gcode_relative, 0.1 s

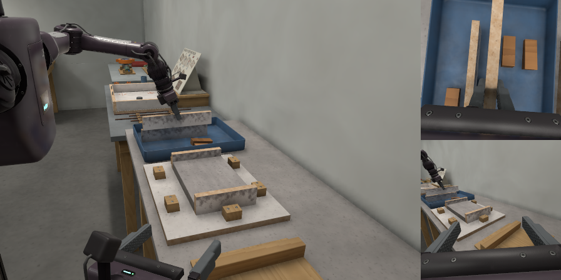R 339 -374 181, 70 71 -7, 71 -69 11, 110. L 540 480 104, 37 1 -93, 2 -100 0, 19. Base. Camera 259 -733 490, 31 88 -37, 95 -33 2

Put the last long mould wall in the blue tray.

T2 G91 G1 X0.0 Y0.2 Z-4.3 A0.0 B0.0 C0.0 S0.0
